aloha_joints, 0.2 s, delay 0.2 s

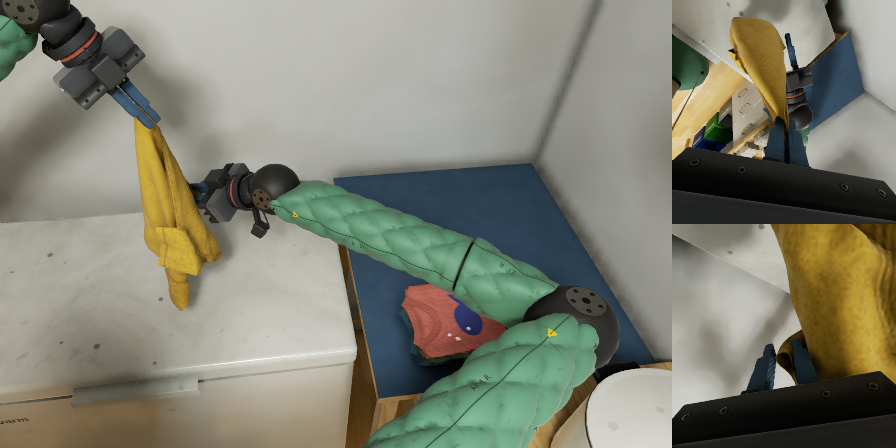R joints 75 57 -82 116 -86 25 -21, 776 -101 264, 39 82 -42, -92 39 -11, 23. L joints 81 21 -52 105 -88 98 122, 701 -90 494, 4 -47 -88, 63 -67 38, 3. Torso joints 746. Camera 48 -334 945, 69 -5 -73, -4 -100 3
[1.419, 0.358, -0.901, 1.834, -1.539, 1.710, 2.132, 0.02, 1.317, 0.989, -1.433, 2.016, -1.509, 0.432, -0.370, 0.21, 0.746]

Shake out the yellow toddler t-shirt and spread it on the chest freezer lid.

[1.419, 0.358, -0.901, 1.834, -1.539, 1.710, 2.134, 0.00, 1.308, 0.992, -1.425, 2.034, -1.536, 0.434, -0.507, 0.06, 0.746]
